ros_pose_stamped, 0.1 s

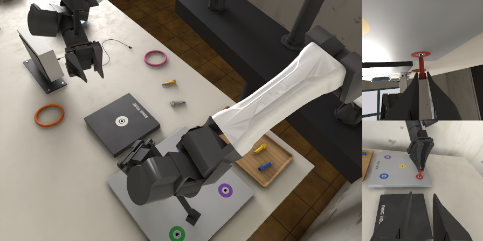R 613 -61 967, 8 93 -36, 99 -5 10, 36. L 627 167 856, 37 -72 -58, 89 45 0, 15. Camera 687 411 1406, -34 -48 -81, -85 53 4
right_pose: {position: {x: 0.6129, y: -0.0614, z: 0.9674}, orientation: {x: -0.578, y: -0.590, z: -0.434, w: 0.360}}
right_gripper: {position: 0.0357}
left_pose: {position: {x: 0.6274, y: 0.1674, z: 0.8563}, orientation: {x: 0.466, y: 0.757, z: -0.238, w: 0.391}}
left_gripper: {position: 0.0150}

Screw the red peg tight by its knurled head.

right_pose: {position: {x: 0.6128, y: -0.0616, z: 0.9675}, orientation: {x: -0.578, y: -0.590, z: -0.435, w: 0.360}}
left_pose: {position: {x: 0.6210, y: 0.1692, z: 0.8502}, orientation: {x: 0.448, y: 0.773, z: -0.235, w: 0.382}}
left_gripper: {position: 0.0354}
